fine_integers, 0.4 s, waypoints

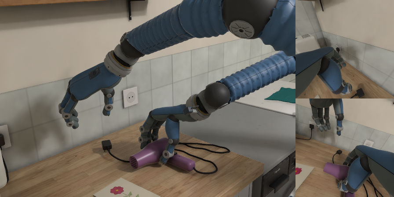R 818 362 957, 21 27 -94, 98 -5 21, 73, tips 27 23 198, 37 123 200, 7 122 200, -22 123 194. L 971 519 1110, 36 -19 -91, -47 -88 0, 85, tips 26 -20 198, 37 -130 200, 7 -131 200, -22 -131 194. Camera 60 1062 1493, 71 -63 -31, -68 -73 -5
81829,36187,95668,-21831,-21308,-5327,7315,2714,2341,19800,3661,12251,19968,690,12242,19956,-2189,12310,19373,97141,51919,111034,28853,-7248,6184,8466,2619,-1957,19818,3676,-12963,19965,694,-13063,19959,-2175,-13124,19364

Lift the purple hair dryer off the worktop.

81846,36219,95690,-21840,-21294,-5336,5727,2814,5741,19200,3662,10208,19663,690,11042,19657,-2182,11925,19287,97153,51944,111022,28853,-7245,6187,8528,2642,-1882,19817,3672,-12985,19966,704,-13131,19959,-2180,-13065,19362
